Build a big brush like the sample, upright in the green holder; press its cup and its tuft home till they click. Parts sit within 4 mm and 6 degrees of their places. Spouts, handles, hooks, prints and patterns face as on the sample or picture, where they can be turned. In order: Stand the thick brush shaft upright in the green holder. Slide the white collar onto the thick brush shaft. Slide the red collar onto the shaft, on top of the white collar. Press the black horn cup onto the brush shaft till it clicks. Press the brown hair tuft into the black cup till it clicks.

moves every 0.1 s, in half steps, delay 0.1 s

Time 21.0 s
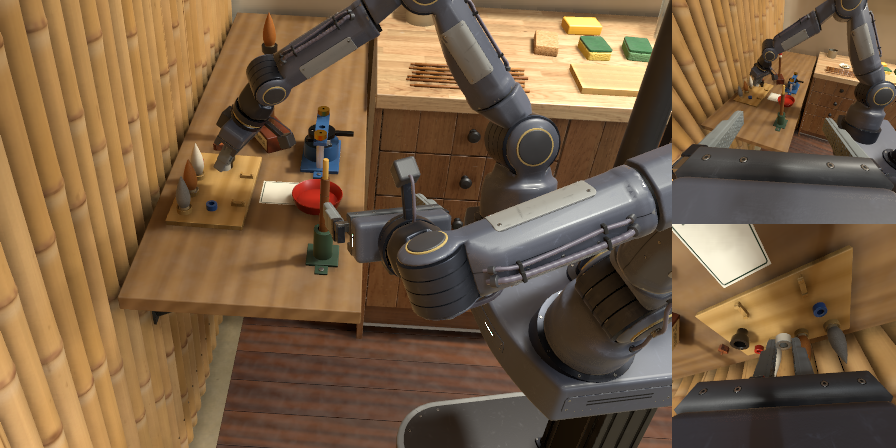C538 R453690547456589516466500406020e544598551 L517633436479532592598500522110e601589401

R562444446501476498500
R565446442501474498500
R565448442498474499500
R567450441498474499500
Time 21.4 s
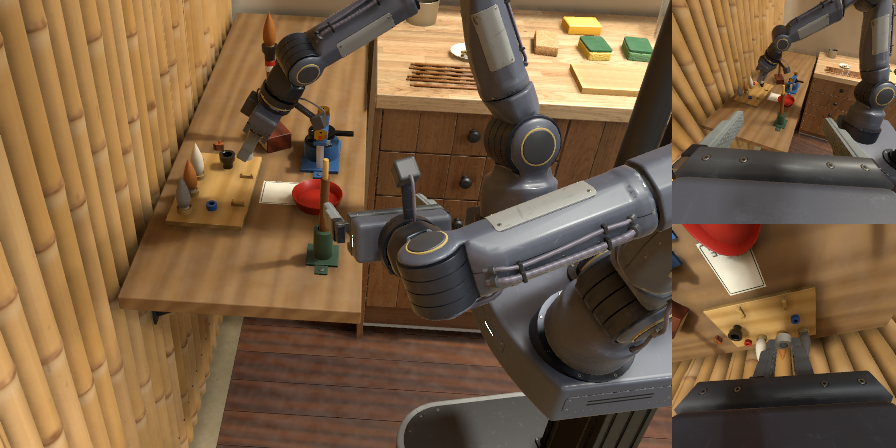C538 R466678534455589508484500401020e559590554 L517633435479532592598500522110e601589401

R567450439500472500500
R567448441500472500500
R567448441498474499500
R567448439499474498500
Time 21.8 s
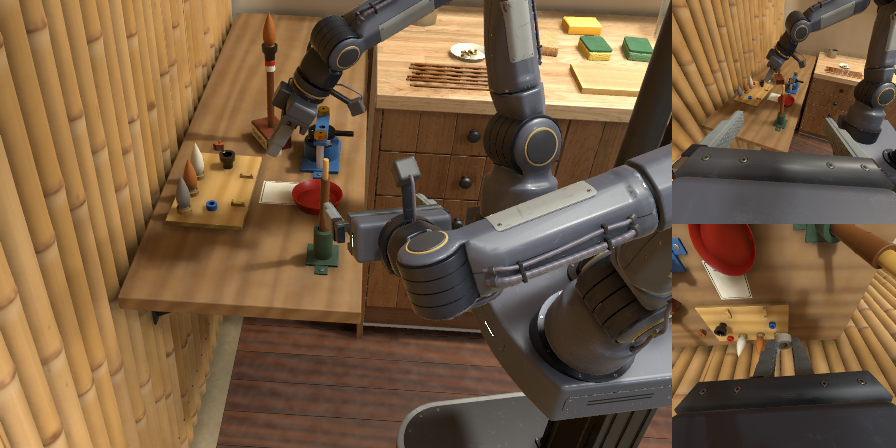C538 R479668522453589499502500400020e569587556 L517633435479532592598500522110e601589401

R567450441501472498500
R564452444500474500500
R561458448498476499500
R553474454498478499500
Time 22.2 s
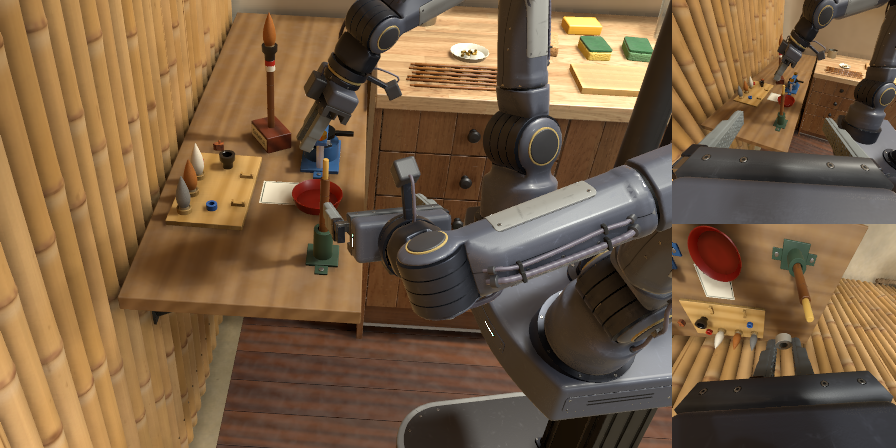C538 R493656509455589490521500402020e581586560 L517633436479532592598500522110e601589401

R537494468500484500500
R518512486
R507516498
hold
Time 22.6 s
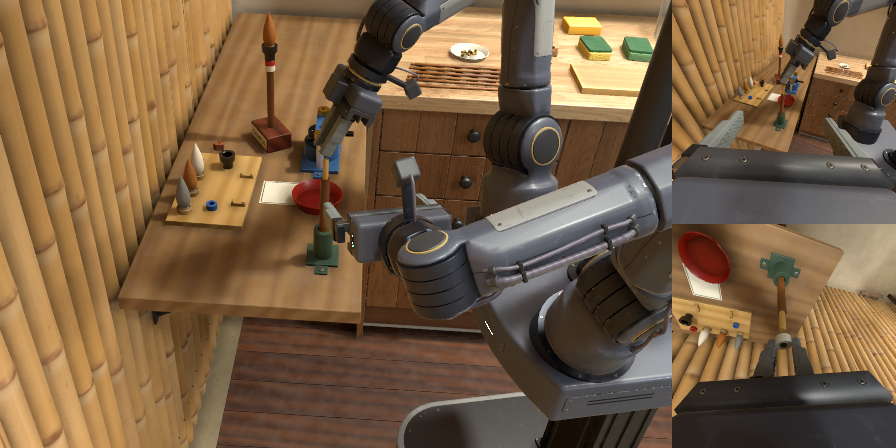C538 R500656503456589486530500405020e584586562 L517633436479532592598500522110e601589401

R501502504
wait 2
R501504504
R499508504
R499512504
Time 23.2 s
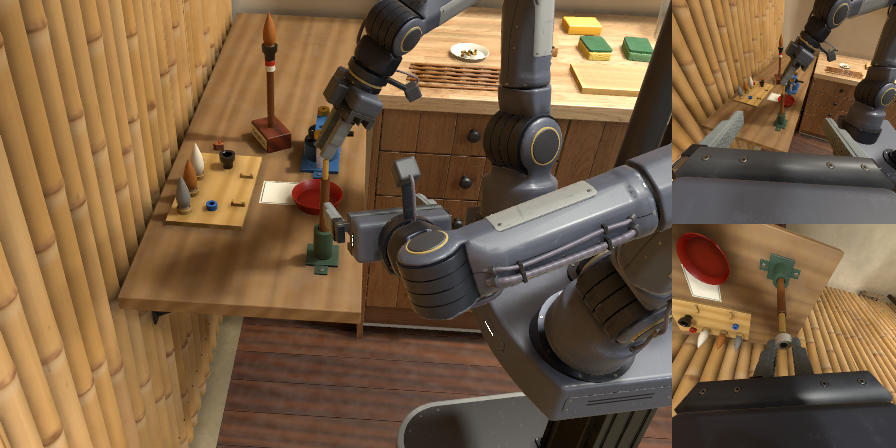C538 R500657503456589486530500405020e584586562 L517633436479532592598500522110e601589401

R501514504
R503514505
R501514504
R501512502
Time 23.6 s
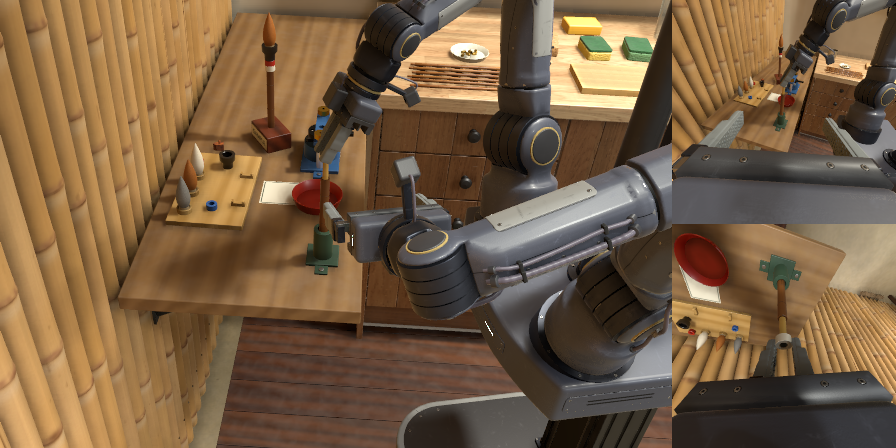C538 R500659503456589486530500405020e583586562 L517633436479532592598500522110e601589401

R501514502
R501514504
R501514504
R501512504
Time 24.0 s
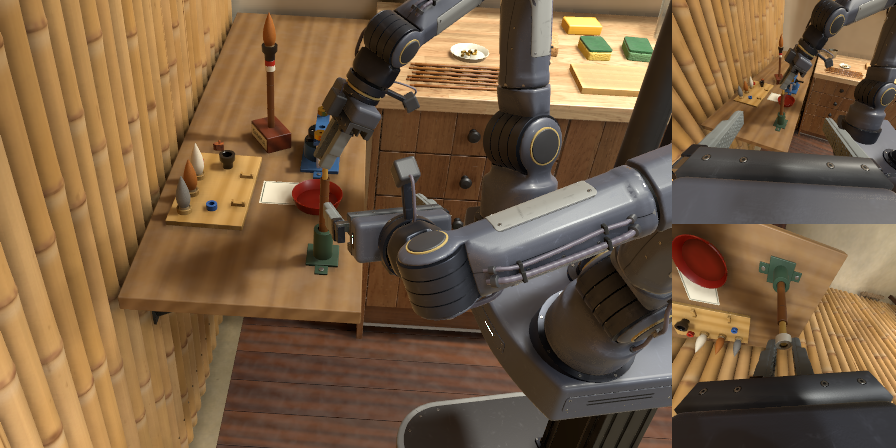C538 R499662503456589486530500405020e582586561 L517633435479532592598500522110e601589401

R503512505
R501512504
R501512502
R501514502
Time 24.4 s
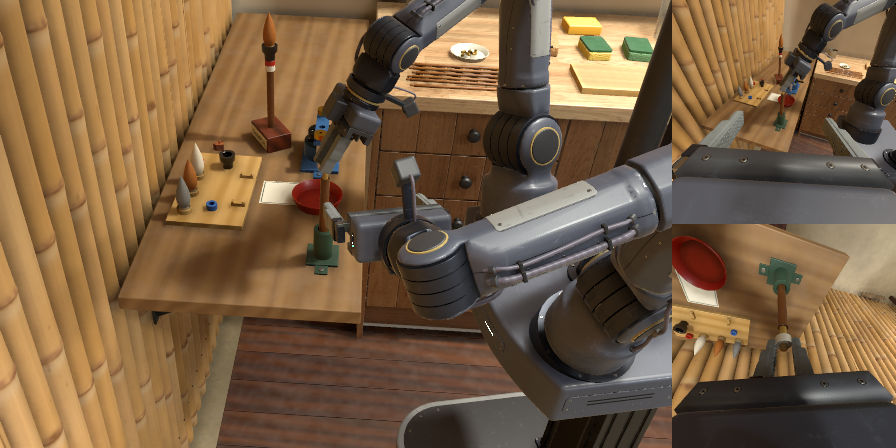C538 R499664503456589486530500405020e582586561 L517633436479532592598500522110e601589401

R501514504
R501514504
R501512502
R501512502
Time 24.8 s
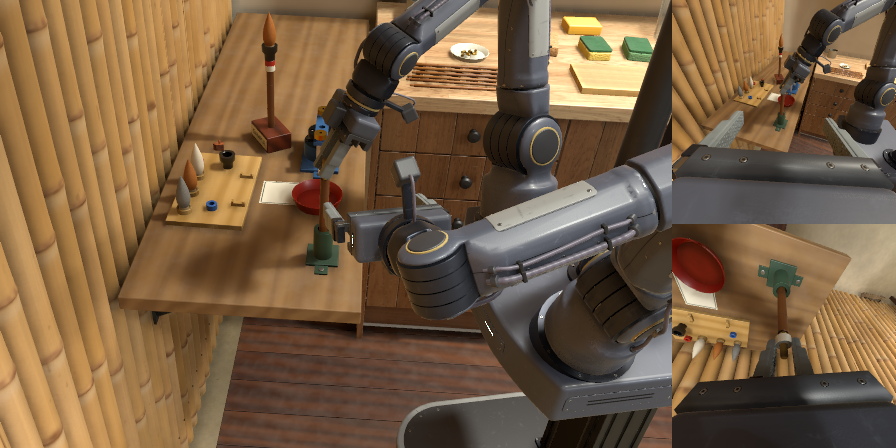C538 R499667503456589486530500405020e581586560 L517633436479532592598500522110e601589401

R501510504
R501508504
hold
hold
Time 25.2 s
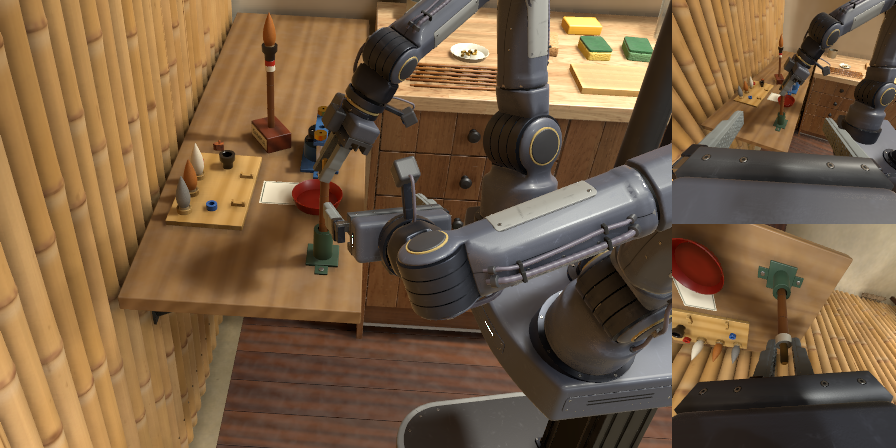C538 R499668503456589486530500405020e580586560 L517633436479532592598500522110e601589401

hold
R501504502500498500510
R501504502500498500508
hold
R501502504
hold
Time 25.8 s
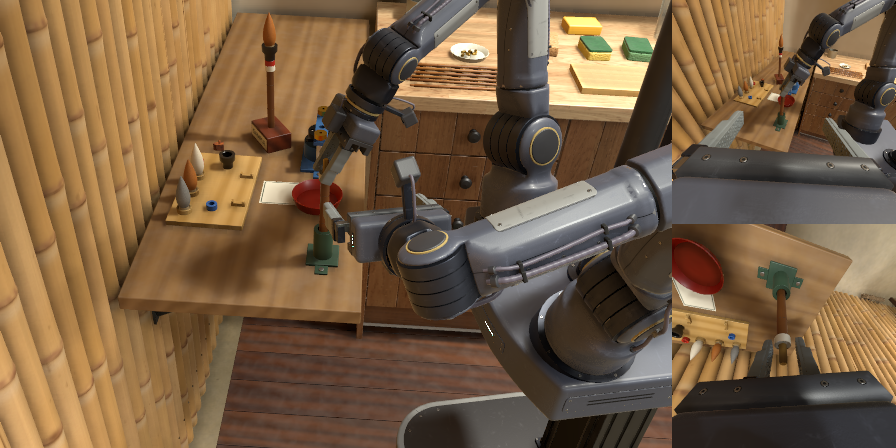C538 R499669503456589486531500405030e580586560 L517633436479532592598500522110e601589401

R505494505
R507486506
R513468507
R520448511
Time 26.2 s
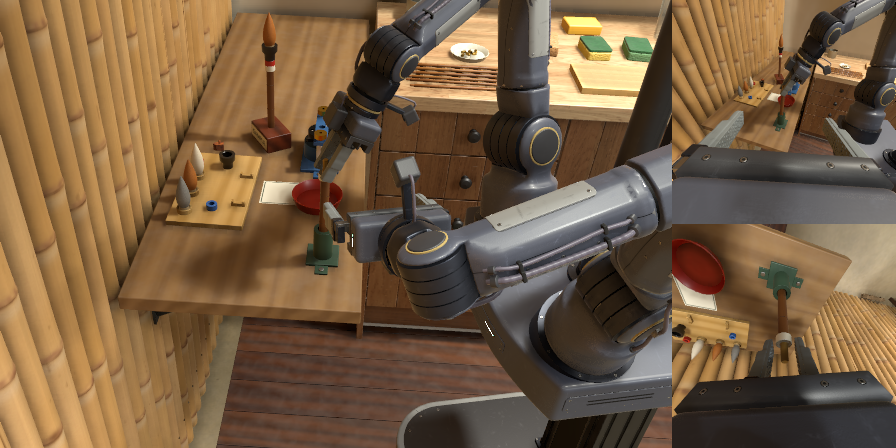C538 R500666503456589486531500405028e583586561 L517633436479532592598500522110e601589401

R511438528
R493440552501500498500
R466468568501498496500
R444510574501498496500
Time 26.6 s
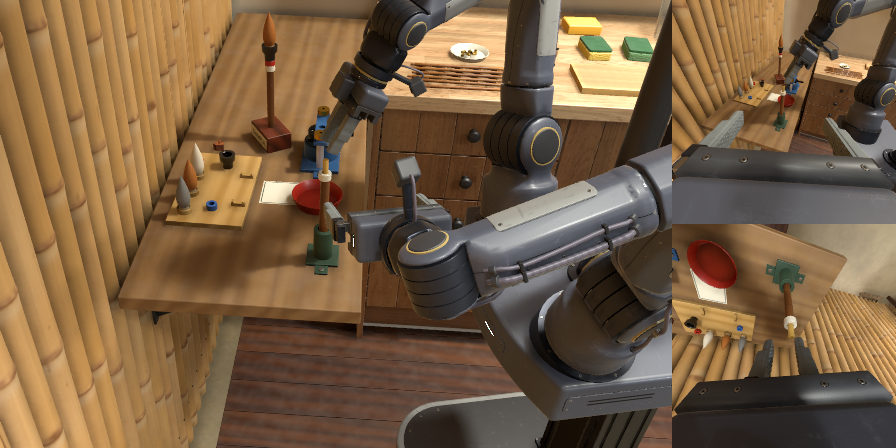C538 R502655508456589486531500405028e589587565 L517633436479532592598500522110e601589401

R431536575501498496500
R427542574501498496500
R427540574501498496500
R429540575
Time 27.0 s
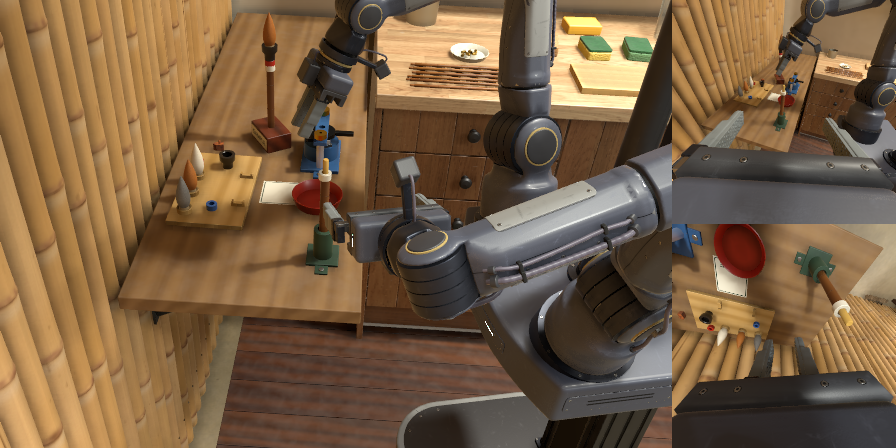C538 R486660526460591486533500406028e578586561 L517633435479532592598500522110e601589401

R428542578501498498500
R429540575501498496500
R427542576503498497500
R430542573502498499500
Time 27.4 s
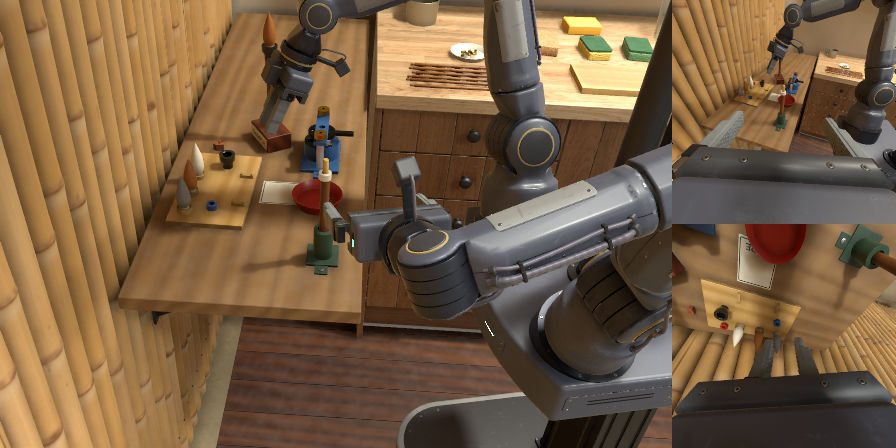C538 R471668540463592486534499406028e566589560 L517633436479532592598500522110e601589401

R429540575501498498500
R430538573501498498500
R429542575501498498500
R430540573502498499500
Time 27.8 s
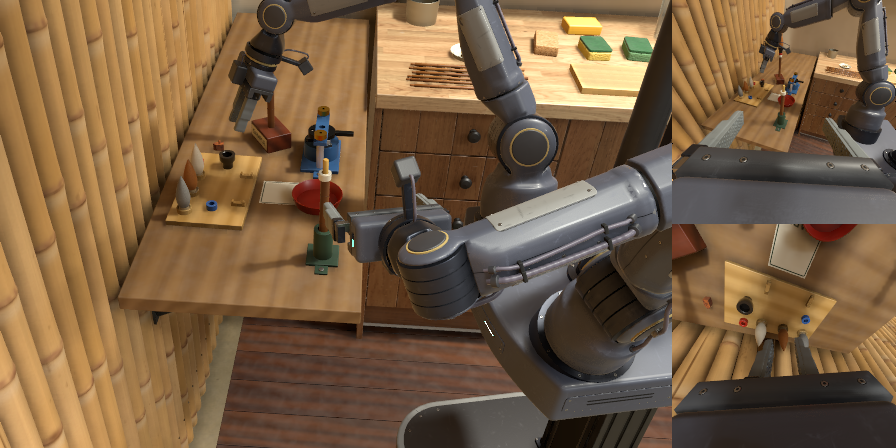C538 R455676555465593486536499407028e550597561 L517633436479532592598500522110e601589401

R430544571503500497500
R436548562
R449556547500498500500
R463562530500498500500
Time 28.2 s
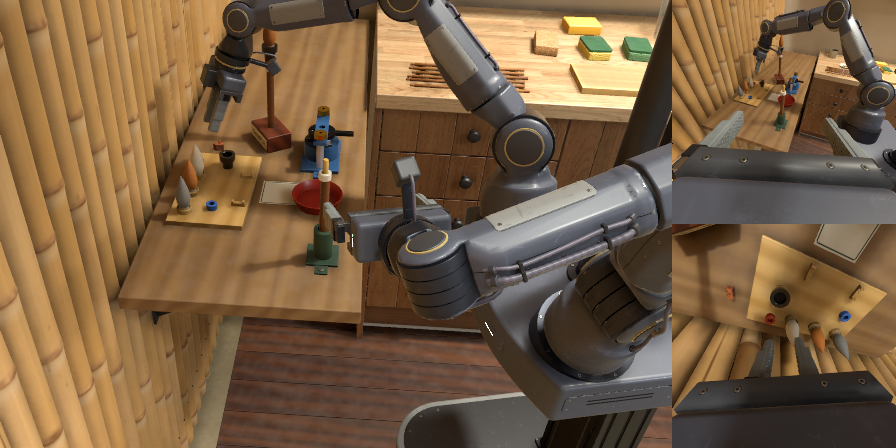C538 R441686570468594487537499407028e533612565 L517633436479532592598500522110e601589401

R479554515
R490536506
R498520501
hold
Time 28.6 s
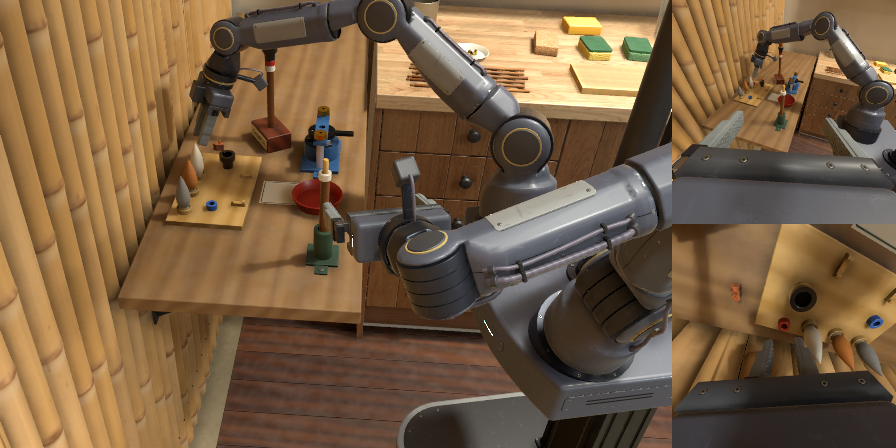C538 R435697574468594487537499407028e527621567 L517633436479532592598500522110e601589401

R499502502
hold
hold
R499504502
R499508502501498498500
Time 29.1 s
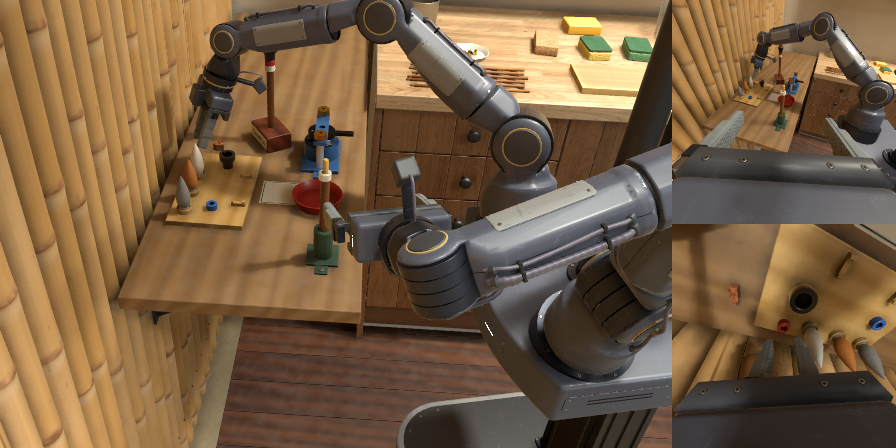C538 R435698573468594487537500407028e527622567 L517633436479532592598500522110e601589401

R499518502503492497500
R498530501503488495500
R496542499502490494500
R494544498501492498500
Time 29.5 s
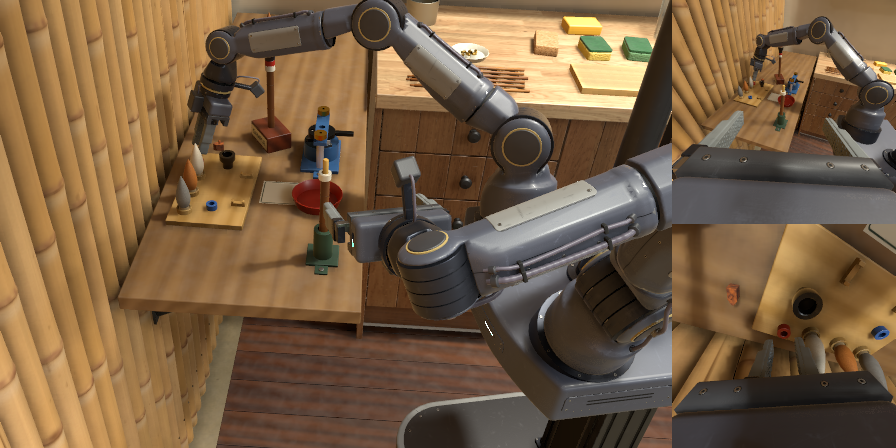C538 R434702573472595486543500410028e524625567 L517633435479532592598500522110e601589401

R496538499
R498528501
R499516502
hold
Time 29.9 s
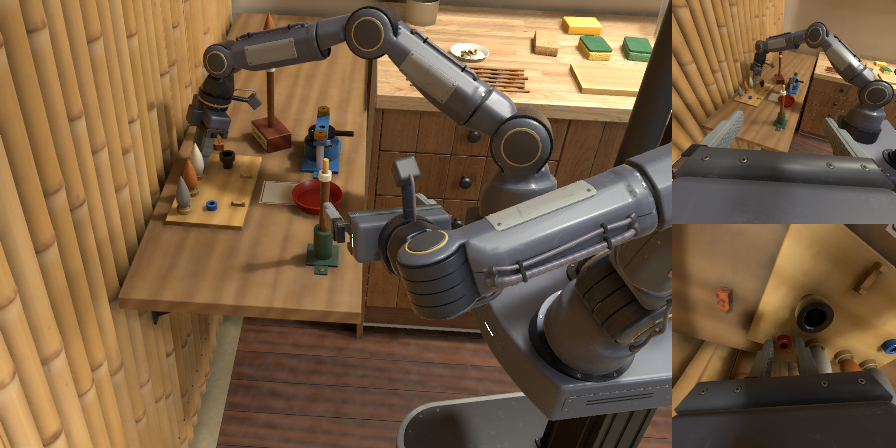C538 R433709573472595486545500411028e522630567 L517633436479532592598500522110e601589401

hold
R499502502500500500471
hold
hold
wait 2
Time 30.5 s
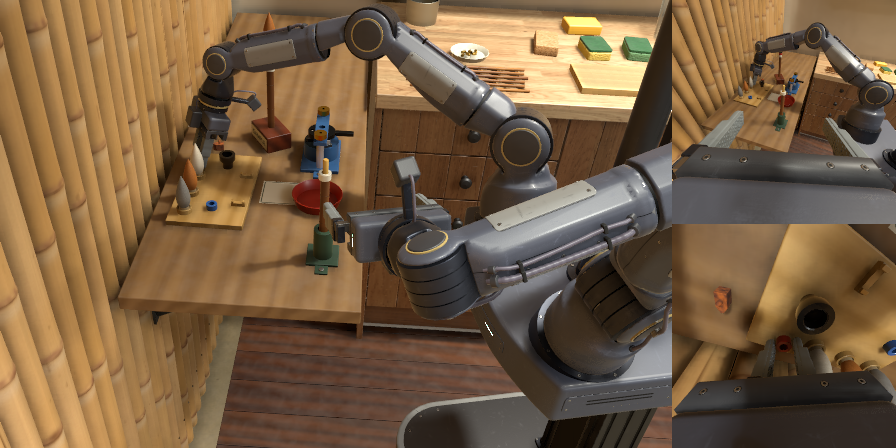C538 R433709572472595486545500411021e522630567 L517633436479532592598500522110e601589401

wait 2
R501496504
R503486505
R505466505
R509446504
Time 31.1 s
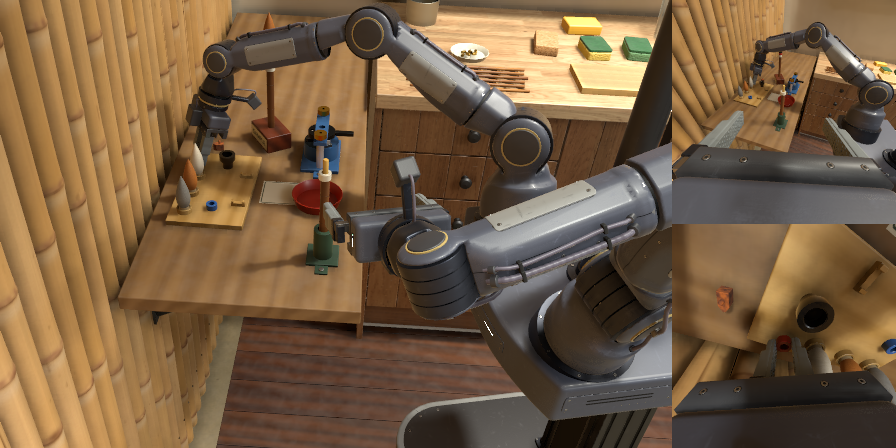C538 R433708573472595486545500411020e522629567 L517633436479532592598500522110e601589401

R512424501
R517408492
R524408473501502498500
R530424448501504498500
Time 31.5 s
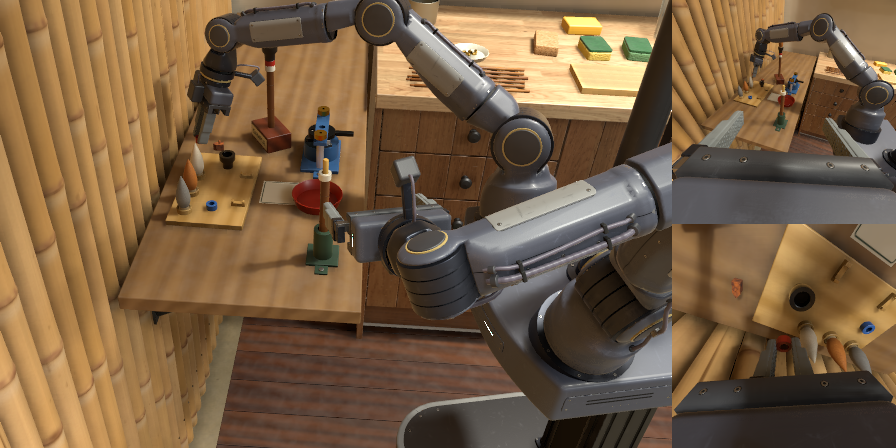C538 R437690571472595486545500411020e528618565 L517633436479532592598500522110e601589401

R537436427500506500500
R543452420500506500500
R550458418498504499500
R556460419498504499500
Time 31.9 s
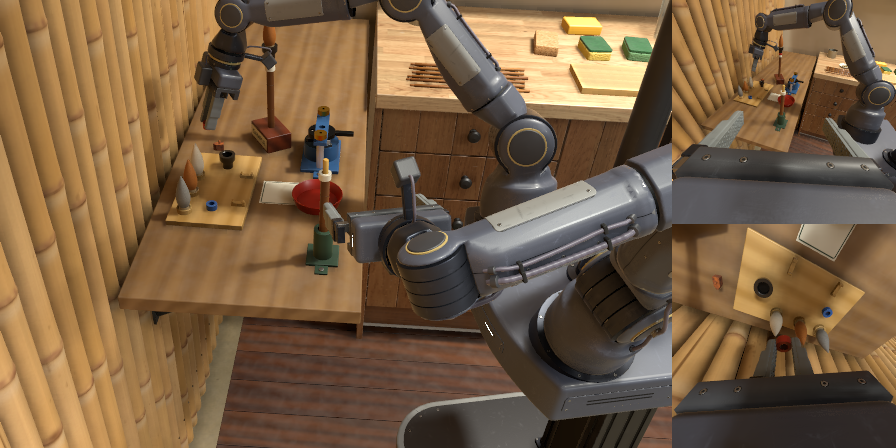C538 R444678557472595488542501409020e536607560 L517633435479532592598500522110e601589401

R562462421498506499500
R565464426
R569466427500504500500
R574468430501504498500
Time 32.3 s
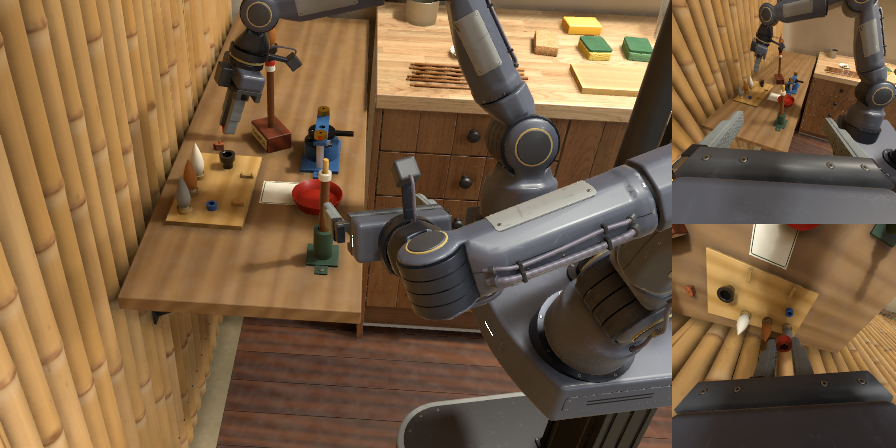C538 R458668538471595488538500408020e553593554 L517633436479532592598500522110e601589401

R575468433501504498500
R577468435498504499500
R581470436498504499500
R584470439500504500500
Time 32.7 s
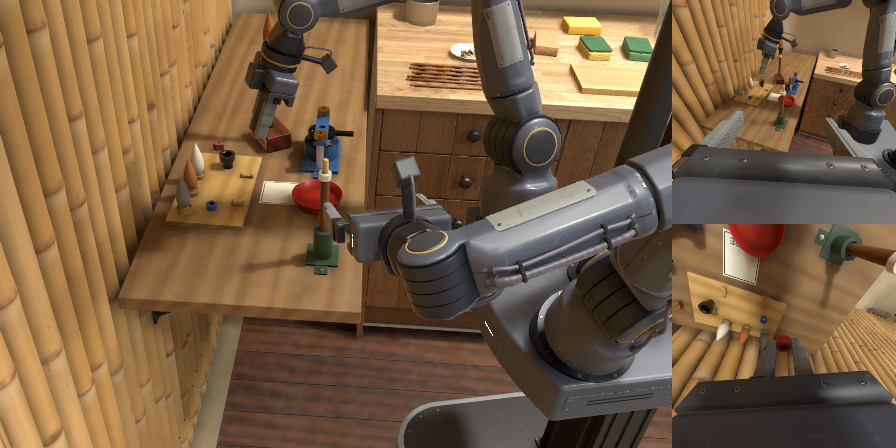C538 R472661524471595489535500406020e563589554 L517633435479532592598500522110e601589401

R583472441501504498500
R585474442
R575484449498502499500
R564496459
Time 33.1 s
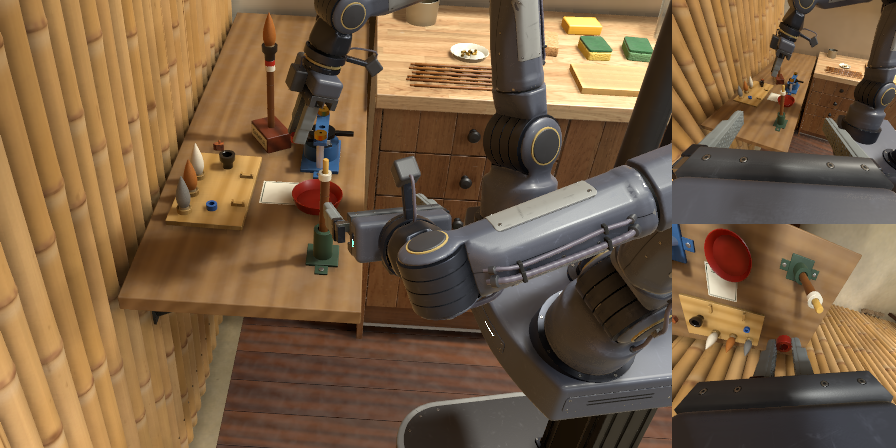C538 R491655510471595490532500405020e575586556 L517633435479532592598500522110e601589401

R547508471500502500500
R524516486
R507516496
hold
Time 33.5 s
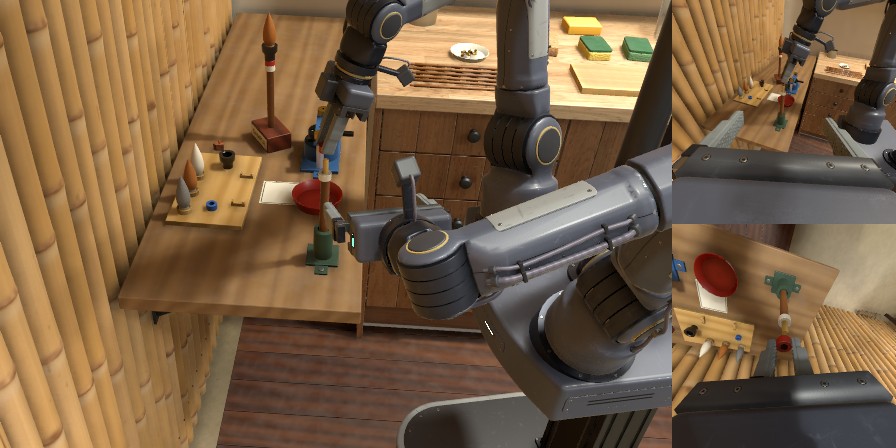C538 R501656503470595491531500405020e579586558 L517633435479532592598500522110e601589401

hold
hold
R503504505
R503508505
R503512503
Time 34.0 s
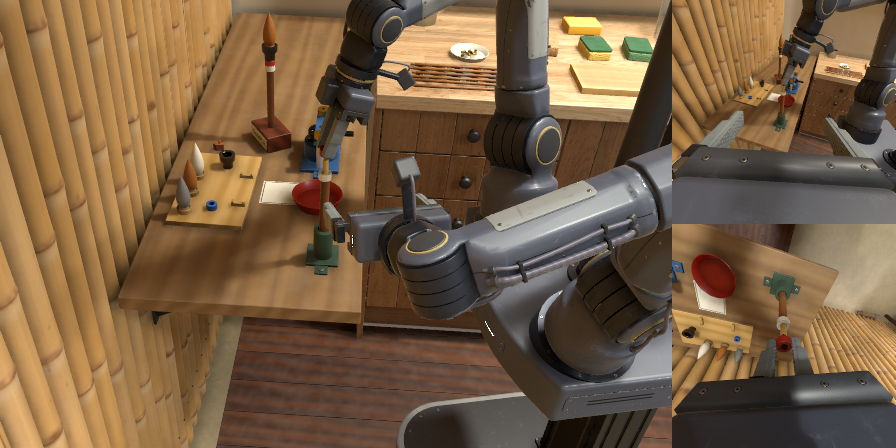C538 R501657503471595491531500405020e579586558 L517633436479532592598500522110e601589401

R501514502
R501514502
R501512504
R501512504
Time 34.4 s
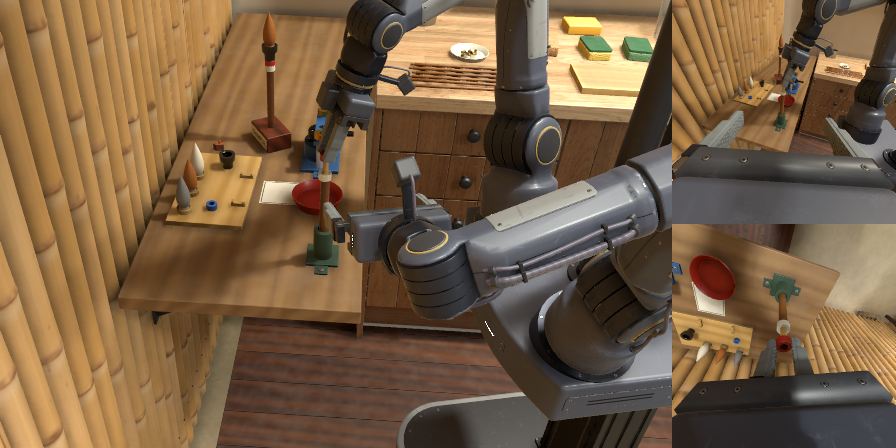C538 R501659503471595491531500405020e579586558 L517633435479532592598500522110e601589401

R501512502
R501514502
R501514502
R501514504
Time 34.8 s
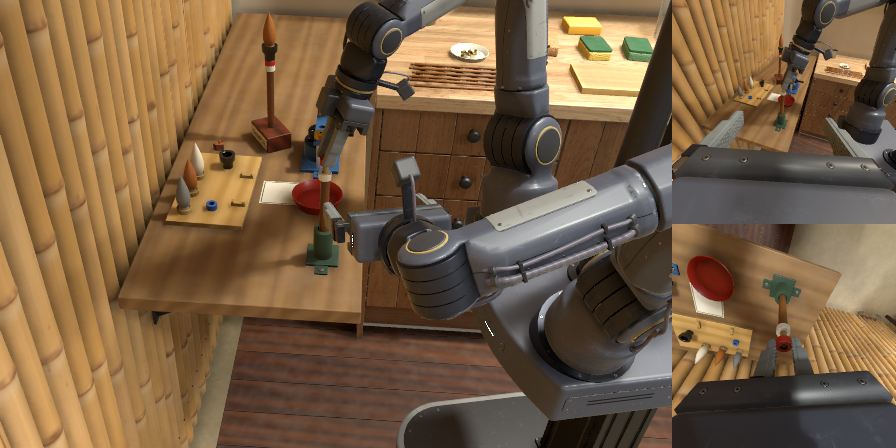C538 R501661503470595491531500405020e578585557 L517633436479532592598500522110e601589401

R501512504
R501512502
R501512502
R501512504
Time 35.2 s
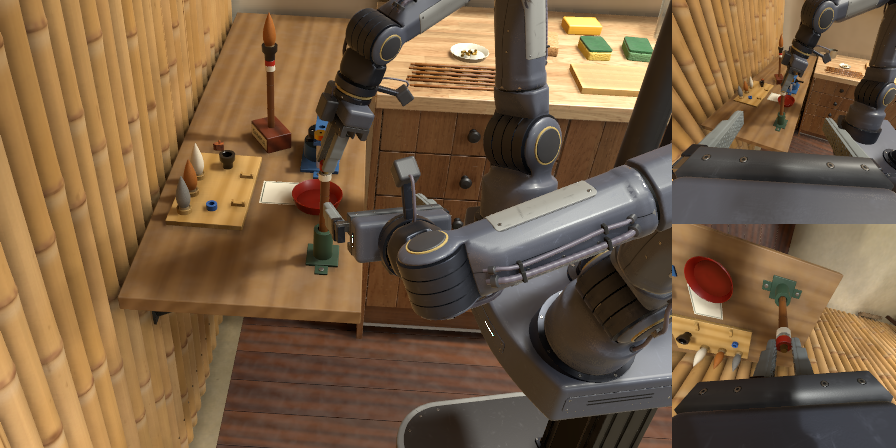C538 R501664503470595491531500405020e577585557 L517633436479532592598500522110e601589401

R501508504
hold
hold
R501502502500500500523
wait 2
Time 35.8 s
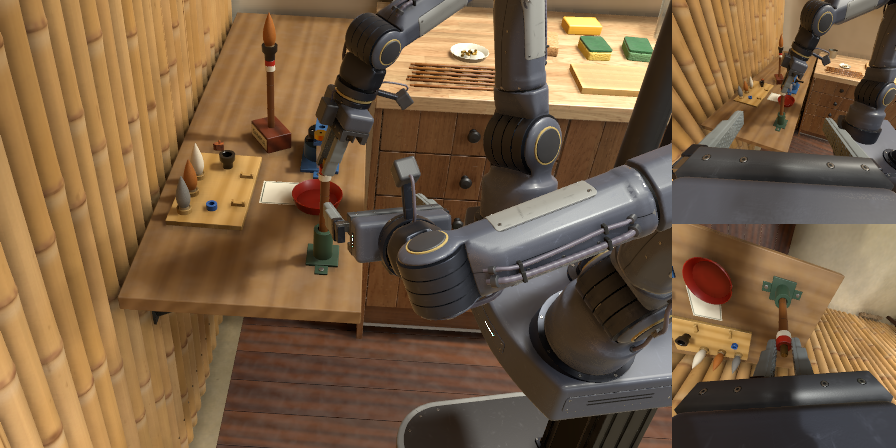C538 R501665503471595491531500405020e577585557 L517633436479532592598500522110e601589401

hold
hold
hold
R503498505
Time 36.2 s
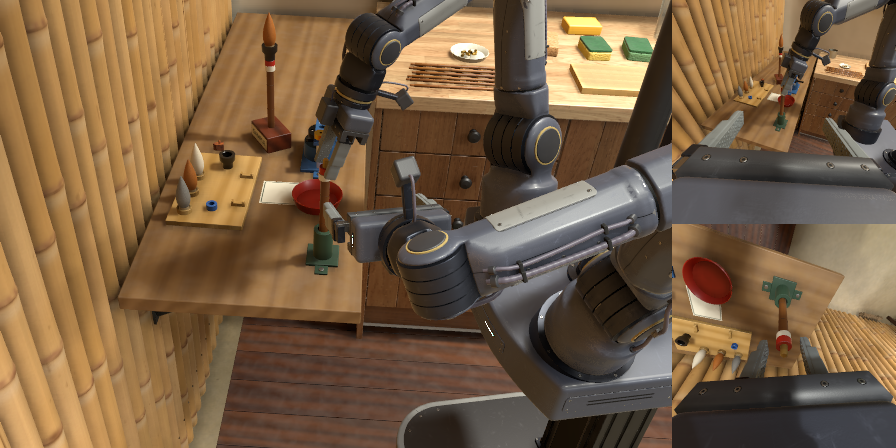C538 R501665503471595491531500405043e577585557 L517633436479532592598500522110e601589401

R505492505
R505480503
R509460506
R508450517500502500500
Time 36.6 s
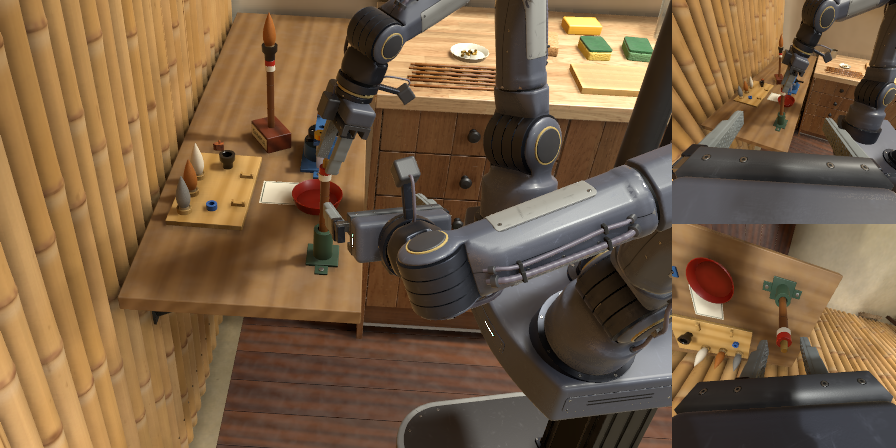C538 R502660504471595491531500405043e579586558 L517633435479532592598500522110e601589401

R491458541499510502500
R469476564499516504500
R451506578498518506500
R442532580498520506500
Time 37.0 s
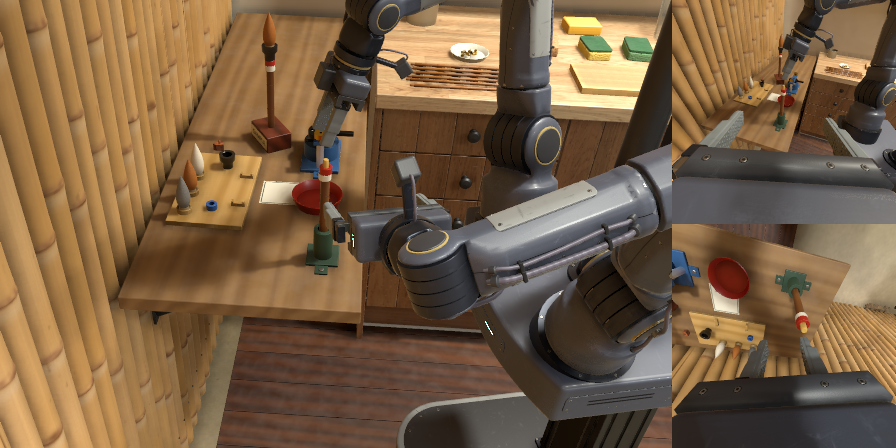C538 R498654513468594493523500403043e582586560 L517633436479532592598500522110e601589401

R440542580498520506500
R440542581498520506500
R440542581498520506500
R440542581500520506500
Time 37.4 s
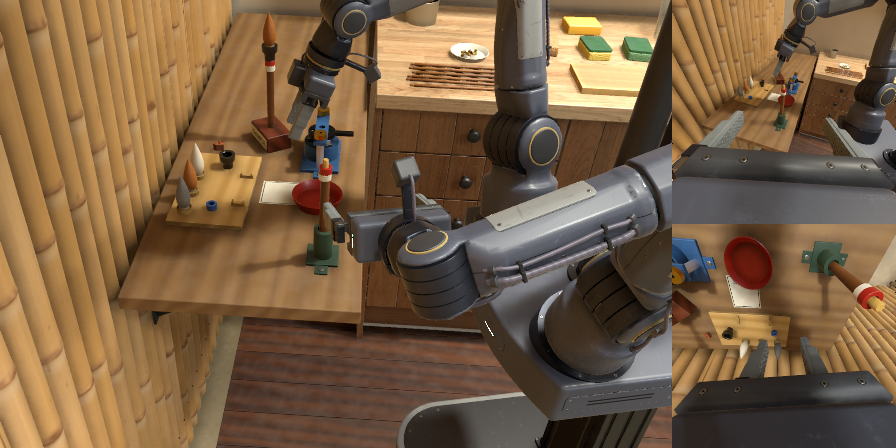C538 R485662530464593497508500400043e578586559 L517633435479532592598500522110e601589401

R440542581500520506500
R442542582500520506500
R442542582500520506500
R442540582500520506500
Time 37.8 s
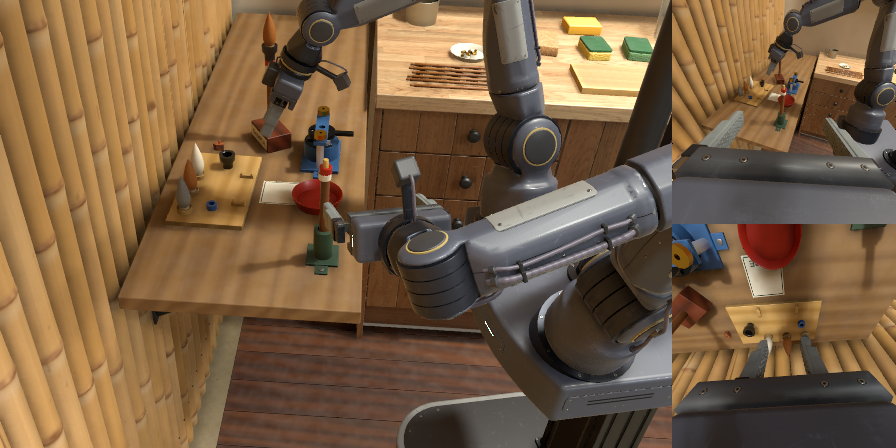C538 R470672549459591504491500400043e565589556 L517633436479532592598500522110e601589401

R440542581500520506500
R443542576500518506500
R447548571500518506500
R454554558501514504500
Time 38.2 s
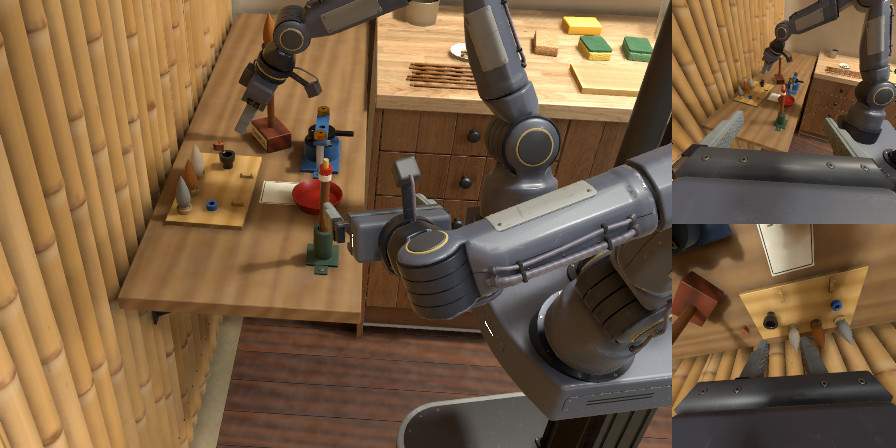C538 R458680564457590509479500402043e555593556 L517633436479532592598500522110e601589401

R465558540501510502500
R477556523501504502500
R489542512
R494528507
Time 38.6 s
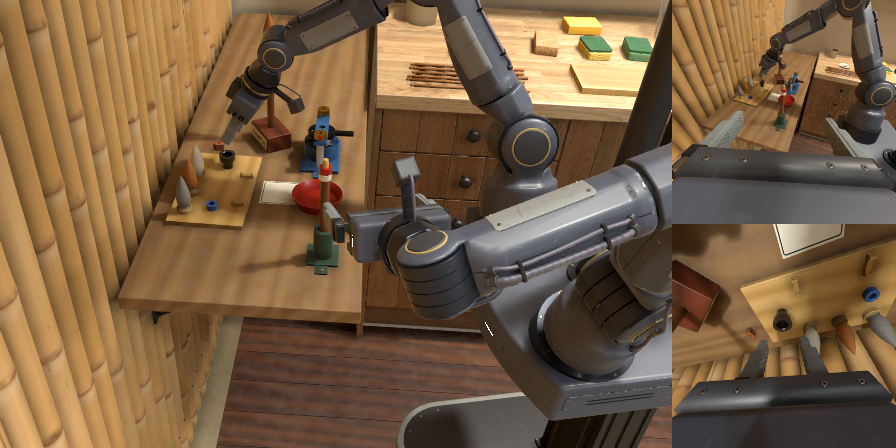C538 R451693571456589512473500404043e543600557 L517633435479532592598500522110e601589401

hold
R501504502
hold
hold
